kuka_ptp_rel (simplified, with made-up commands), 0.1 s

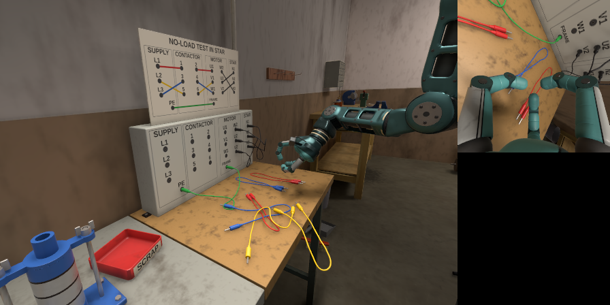R joints 29 -4 94 42 -86 15, 472 -73 111, 77 -1 -64, 31 -87 38, 25, tips 0 -20 136, 18 11 136, -18 10 136. Torso joints 787. Base. Camera 193 667 381, 56 -79 -27, -82 -57 -4

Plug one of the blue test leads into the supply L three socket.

PTP_REL {A1 0.23, A2 -0.35, A3 0.54, A4 0.08, A5 -0.20, A6 -0.12}
GRIP(25.0)
SET_base({forward 0.7, left 0.0, turn_left 0.01})
